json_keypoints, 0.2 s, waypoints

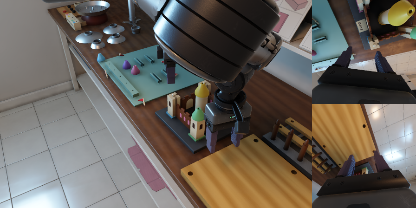R 300 -340 222, 0 0 -100, -99 -11 0, 57. L 251 77 177, 1 1 -100, -12 -99 -1, 69. Base. Camera 67 -816 748, 11 78 -61, 98 -17 -4
{"right": {"points": [299.9, -340.7, 341.5, 338.7, -336.2, 221.6, 261.8, -344.7, 221.4]}, "left": {"points": [250.6, 76.8, 296.8, 245.9, 33.5, 176.5, 257.0, 121.4, 177.1]}, "base": [0.0, 0.0, 0.000]}

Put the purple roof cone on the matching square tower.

{"right": {"points": [300.5, -341.5, 341.5, 338.4, -336.5, 221.3, 261.5, -345.4, 221.6]}, "left": {"points": [229.5, 131.2, 286.8, 223.7, 88.0, 166.5, 237.0, 175.6, 167.1]}, "base": [-0.5, 0.1, 0.000]}
